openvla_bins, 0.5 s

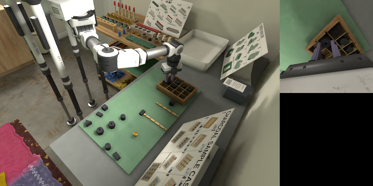R 181 -82 995, -2 69 73, 96 -19 21, 30. Base. Camera 1526, 2 -69 -72

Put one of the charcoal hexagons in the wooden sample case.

128 135 136 128 128 128 64 128 128 128
